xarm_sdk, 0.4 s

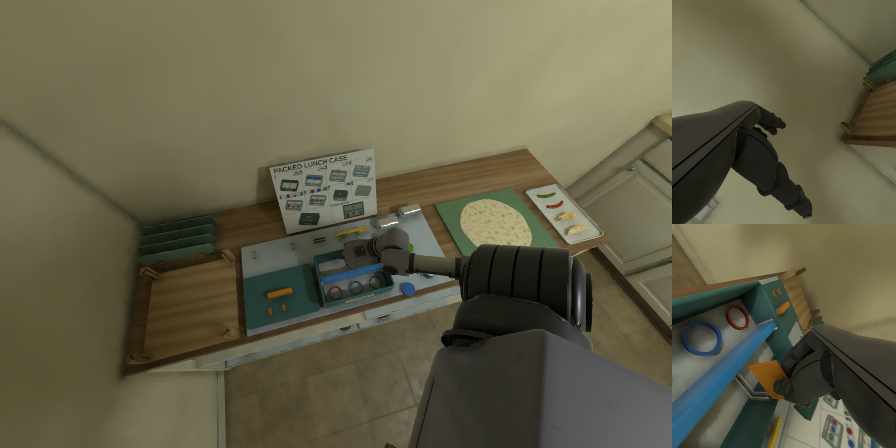R 309 -401 118, 35 -30 -89, 68 73 2, 0, tips 15 38 124, 21 53 125, 5 52 125, -12 43 56, -28 40 51. L 386 238 296, 52 30 -80, -83 -7 -56, 96, tips 15 12 123, 26 -105 124, 5 -106 125, -16 -106 122, -40 -102 103. Base. Camera 191 -60 953, 23 -45 -86, -89 -46 0
right.set_servo_cartesian([309.2, -400.6, 117.9, 178.6, 27.2, 136.3])
right.set_gripper_position(0)
right.move_thumb(15.1, 38.1, 123.7)
right.move_index(20.9, 52.9, 125.3)
right.move_middle(5.0, 52.5, 124.6)
right.move_ring(-11.8, 43.2, 55.5)
right.move_little(-27.8, 40.5, 50.6)
left.set_servo_cartesian([385.8, 238.1, 296.3, -145.2, 12.2, -77.1])
left.set_gripper_position(850)
left.move_thumb(15.0, 12.0, 123.1)
left.move_index(25.9, -105.4, 124.4)
left.move_middle(5.0, -106.2, 125.3)
left.move_ring(-16.1, -106.3, 121.7)
left.move_little(-39.7, -102.0, 103.2)
base.move(0.0, 0.0, 0.0)

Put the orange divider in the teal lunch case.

right.set_servo_cartesian([308.9, -400.6, 107.3, 178.7, 26.7, 136.5])
right.move_thumb(17.2, 56.6, 116.2)
right.move_index(20.0, 40.8, 120.0)
right.move_middle(5.0, 45.5, 121.2)
right.move_ring(-11.7, 43.3, 55.5)
right.move_little(-27.5, 40.1, 51.0)
left.set_servo_cartesian([385.8, 237.9, 296.2, -145.2, 12.2, -77.1])
base.move(-0.1, -0.1, 0.0)
